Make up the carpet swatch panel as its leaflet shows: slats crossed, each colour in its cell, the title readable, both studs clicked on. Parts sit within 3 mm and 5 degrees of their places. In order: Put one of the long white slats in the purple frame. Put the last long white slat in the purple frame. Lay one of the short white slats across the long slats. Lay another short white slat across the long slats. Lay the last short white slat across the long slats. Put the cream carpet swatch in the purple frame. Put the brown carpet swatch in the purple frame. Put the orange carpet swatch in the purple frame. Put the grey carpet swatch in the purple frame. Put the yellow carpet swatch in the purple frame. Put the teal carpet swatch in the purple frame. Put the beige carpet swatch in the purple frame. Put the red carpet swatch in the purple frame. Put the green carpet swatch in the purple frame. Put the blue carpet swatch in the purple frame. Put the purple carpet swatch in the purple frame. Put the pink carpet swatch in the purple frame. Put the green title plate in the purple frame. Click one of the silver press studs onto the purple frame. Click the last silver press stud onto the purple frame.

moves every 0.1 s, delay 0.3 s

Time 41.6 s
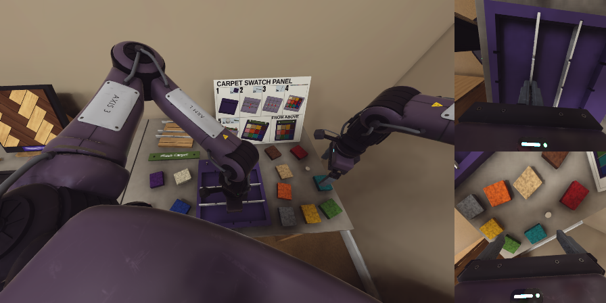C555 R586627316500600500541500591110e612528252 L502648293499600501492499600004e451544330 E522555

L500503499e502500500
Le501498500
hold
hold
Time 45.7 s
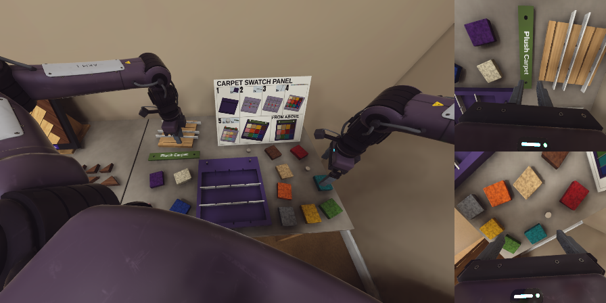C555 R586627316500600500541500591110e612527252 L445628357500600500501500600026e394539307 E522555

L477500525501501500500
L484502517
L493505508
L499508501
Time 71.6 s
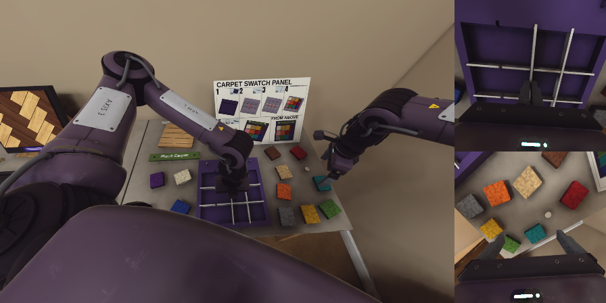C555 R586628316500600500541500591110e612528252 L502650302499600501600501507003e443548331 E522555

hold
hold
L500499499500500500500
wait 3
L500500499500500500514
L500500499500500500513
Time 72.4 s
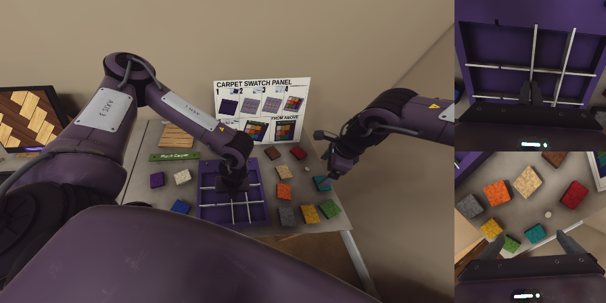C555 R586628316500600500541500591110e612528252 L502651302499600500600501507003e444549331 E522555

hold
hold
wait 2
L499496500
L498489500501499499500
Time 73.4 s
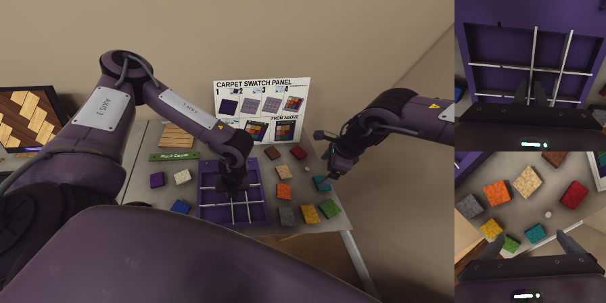C555 R586628316500600500541500591110e611528252 L501648302500600501600500508016e443548331 E522555

L471486538500484500500
L470488540500484500500e463494486
L470490540500483500500e468495486
L470491540500483501500
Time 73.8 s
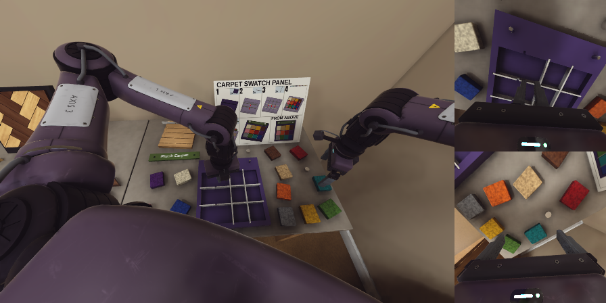C555 R586628316500600500541500591110e612528252 L492639316500600501596500529020e428543328 E522555

L470492540501484501500
L470493540501484500500
L470493540500484500500
L470493539500484500500
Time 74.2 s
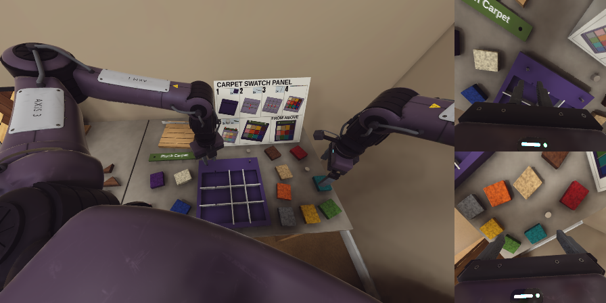C555 R586628316500600500541500591110e612528252 L478635334499600500585501553026e412541321 E522555

L471493540501483500500e496498497
L471493540501483501500e501495500
L471494540500484501500
L470495540500484500500
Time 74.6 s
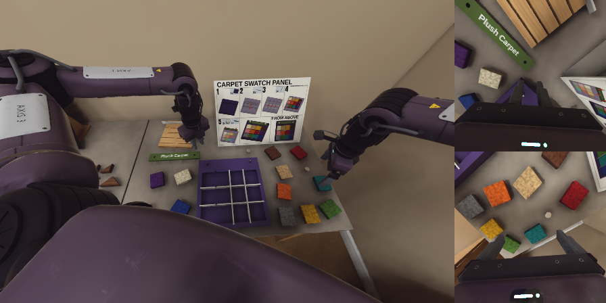C555 R586628316500600500541500591110e612528252 L465632352500600500569500572026e405542317 E522555

L470495539501484500500
L471495539501483500500
L471495540501483500500
L471496540501484501500
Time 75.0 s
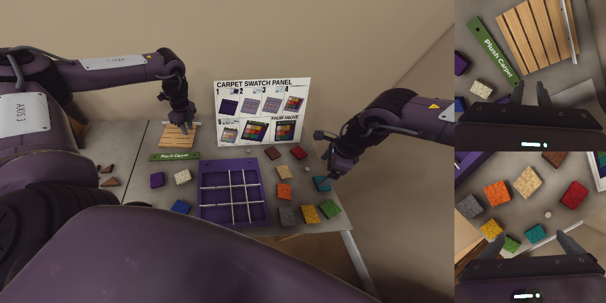C555 R586628316500600500541500591110e612528252 L452630371500600499549501587026e405541317 E522555

L471497539501484501500
L472498537500484500500e540503519
L475500533500486500500e546505519
L481500527501489501500
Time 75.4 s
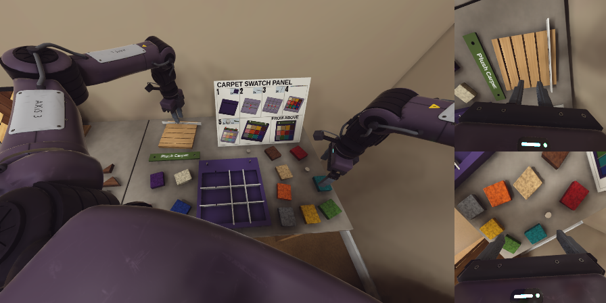C555 R586628316500600500541500591110e612528252 L439629389500600500525500597026e411542321 E522555

L488501517501493501500
L495504506
L499507499
L499507497501499500500
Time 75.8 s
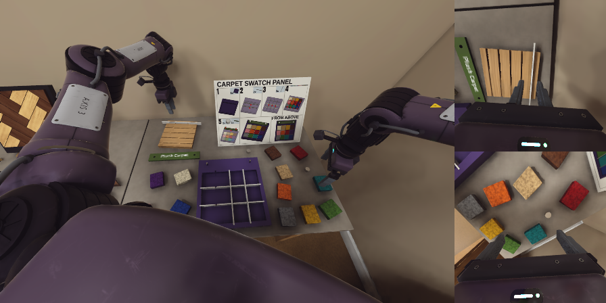C555 R586628315500600500541500591110e612528251 L428629403500600499505501600026e429545328 E522555

L500505497
L500504496
L501502496
hold
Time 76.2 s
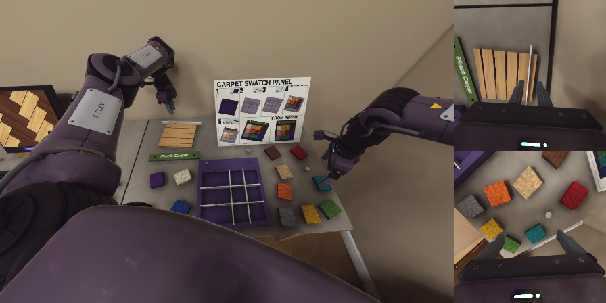C555 R586628315500600500541500591110e612528251 L427632404500600500504500600026e434549329 E522555

hold
hold
hold
hold
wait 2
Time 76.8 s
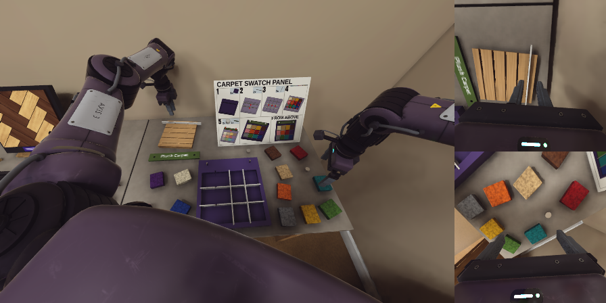C555 R586628315500600500541500591110e612528251 L427633404500600500504500600026e434550329 E522555

hold
L505504495
L509511494
L514519494500501500500
L517525494
L514527494
L507524495
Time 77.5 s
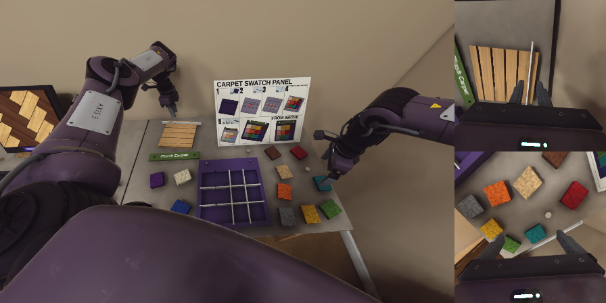C555 R586628315500600500541500591110e612528251 L430637404500600500504500600026e433550329 E522555

L502518496
L501512496
L501505497
hold
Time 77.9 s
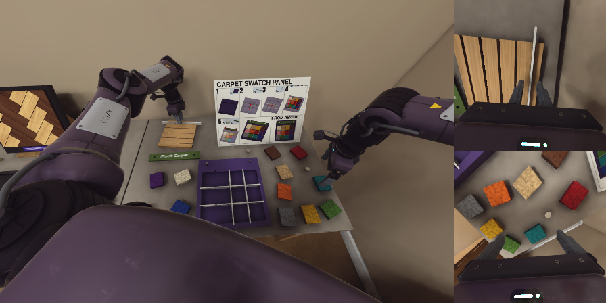C555 R586628315500600500541500591110e612528251 L435648403500600500504500600026e435556329 E522555

hold
L500499496500500500474
hold
hold
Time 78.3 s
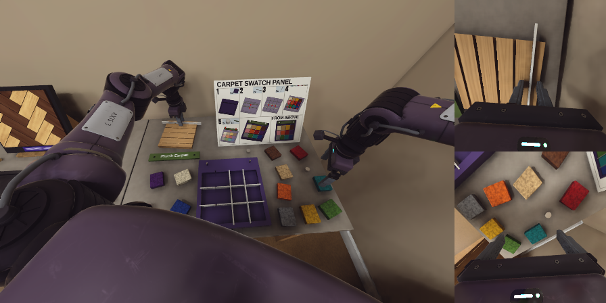C555 R586628315500600500541500591110e612528251 L435651403500600500505500600026e436559329 E522555

hold
L500498496
hold
hold
hold
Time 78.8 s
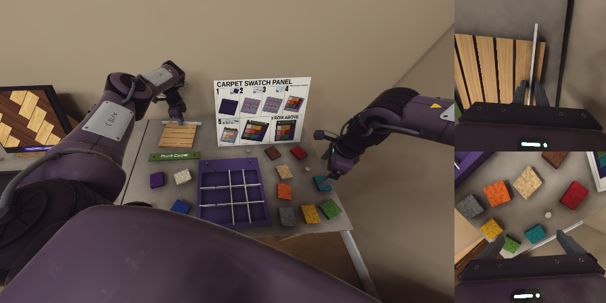C555 R586628315500600500541500591110e612528251 L435651403500600500505500600011e437559329 E522555

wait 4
L501498495
L501498494
hold
hold
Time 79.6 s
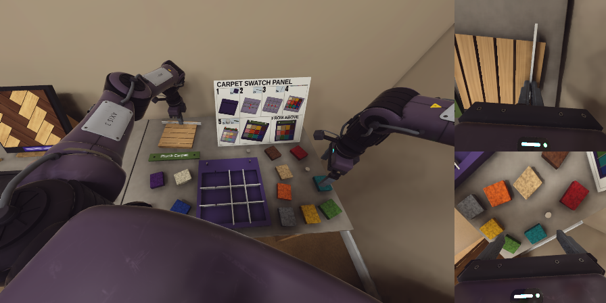C555 R586628315500600500541500591110e612528251 L435651403500600500505500600003e436559329 E522555

hold
hold
L501490495500501500500
L502481492500503500500
L507479481500508501500
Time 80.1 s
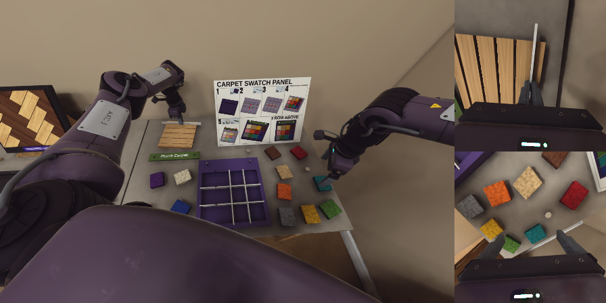C555 R586628315500600500541500591110e612528251 L435651402500600500505500600003e435558329 E522555

L514481470500512501500
L518483463500515500500
L522487457500517500500
L524490455500518500500
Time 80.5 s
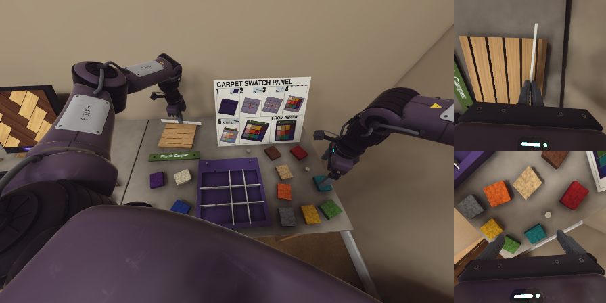C555 R586628315500600500541500591110e612528251 L437644397499600500513500599003e426552327 E522555

L524492454500518501500
L524494453499518501500
L524495453499518500500
L523496454500517500500
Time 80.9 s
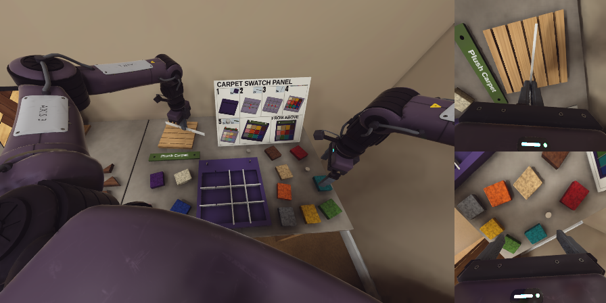C555 R586628316500600500541500591110e612528252 L446639379498600501538499592003e410546320 E522555

L523497454500517501500
L524498454500518501500
L524498454500518500500
L523499454500518500500e504498503
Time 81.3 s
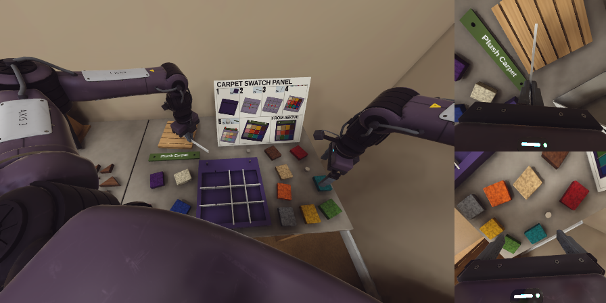C555 R586628316500600500541500591110e612528252 L457637359498600502562500579003e403545316 E522555

L523499454500518501500e509495507
L523500454500518501500e512496509
L523500454500518500500e515498510
L524500455500517500500
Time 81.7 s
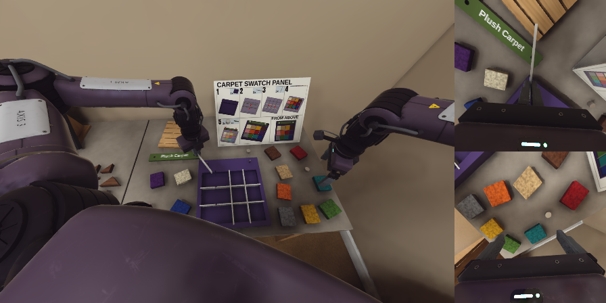C555 R586628316500600500541500591110e612528252 L467637339497600504581500558003e402545315 E522555

L524501455500517500500
L522502455500518500500e534494516
L521503457500517500500e540494516
L518504464500514500500
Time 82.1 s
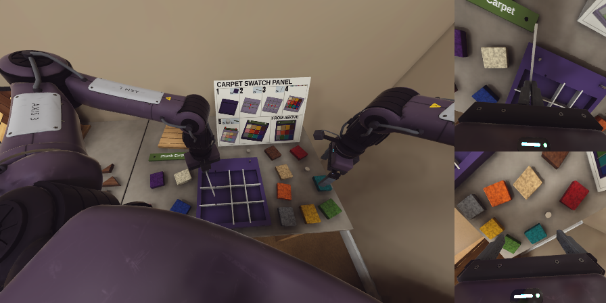C555 R586628316500600500541500591110e612528252 L478637319498600505594500534003e409543320 E522555

L514506472500511500500
L508507483500507500500
L502508493
L499508499
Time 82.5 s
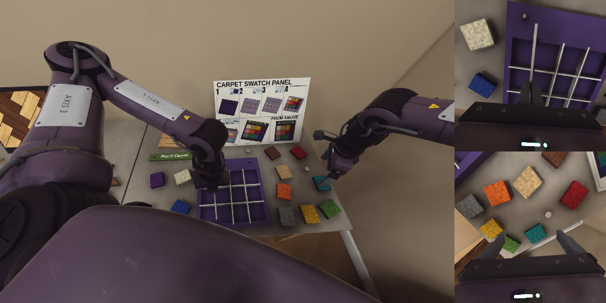C555 R586628316500600500541500591110e611528252 L486639302499600506599501511003e424542327 E522555

L499507500
L500505499
L500503499
hold
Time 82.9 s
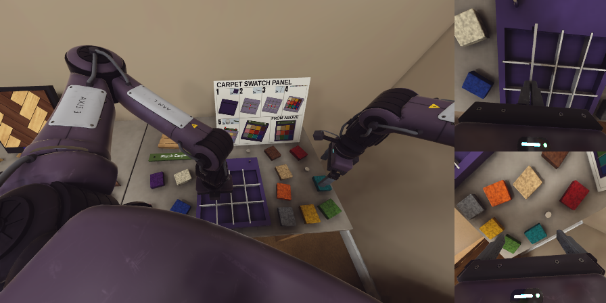C555 R586628316500600500541500591110e612528252 L488643300499600506600501507003e430545329 E522555

L499500499
L499500499
hold
hold
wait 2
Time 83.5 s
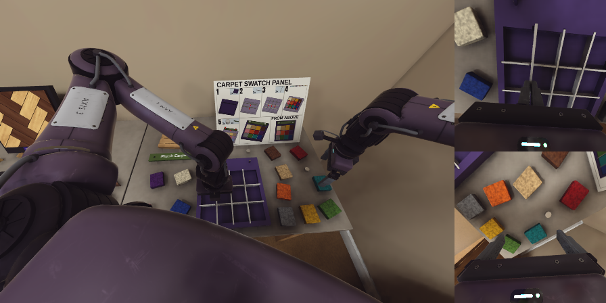C555 R586628316500600500541500591110e612528252 L488644300499600506600501507003e430546329 E522555

L499500501
hold
L499500500
hold
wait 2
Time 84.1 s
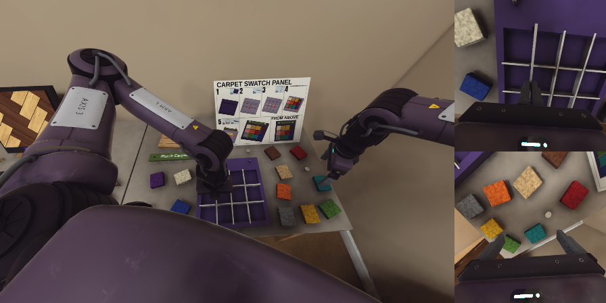C555 R586628316500600500541500591110e612528252 L487645300499600506600501507003e430546329 E522555

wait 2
L500500501
L500501503501500499500
L500502503501499499500
L500502501
hold
L498501499
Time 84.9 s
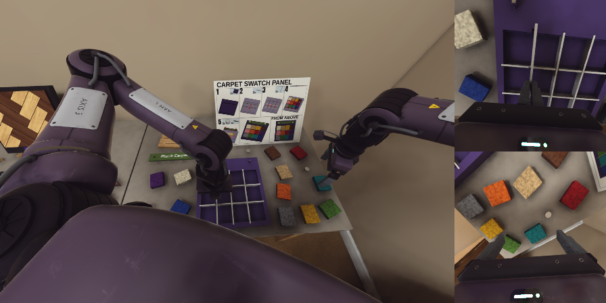C555 R586628316500600500541500591110e612528252 L487645301500600507600500507003e429546329 E522555

L497501499501501500500
L497501499
L496502498501502500500
L496502498
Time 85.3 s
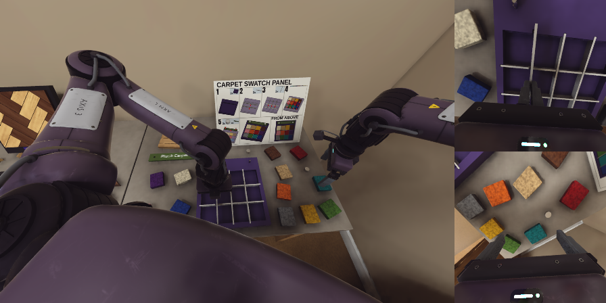C555 R586628316500600500541500591110e612528252 L487646302500600506600500508003e429547328 E522555

L497502498500501500500
L499502497499499500500
L500503497498498501500
L501503498498499500500
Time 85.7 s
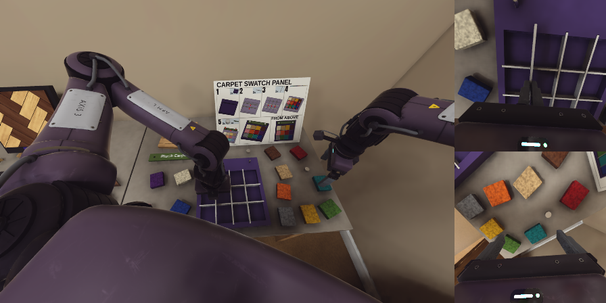C555 R586628316500600500541500591110e612528252 L486646301500600507600499506003e428547328 E522555

L501502498498499499500
L500501498498500500500
L501502498
L502502498498501500500
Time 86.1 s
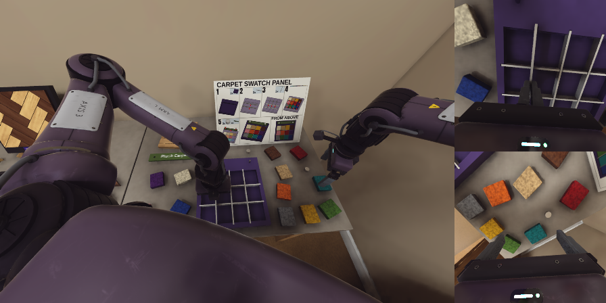C555 R586628316500600500541500591110e612528252 L486648301500600504600500508003e428548328 E522555

L503502498498502499500
L503502498498503499500
L504502499498503499500
L504502499499503499500
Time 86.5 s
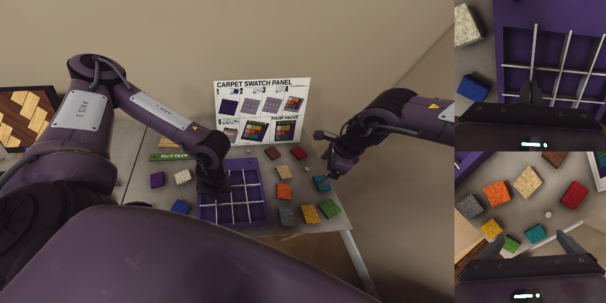C555 R586628316500600500541500591110e612528252 L487648301499600503600501507003e428548328 E522555

L504502499
L503503499499500499500
L502504499499499499500
L501505499500498499500
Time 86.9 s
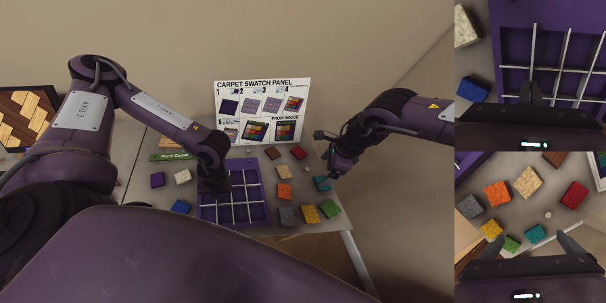C555 R586628316500600500541500591110e612528252 L487649301499600502600501505003e428549329 E522555

L501505500
L501504500
hold
L501501499
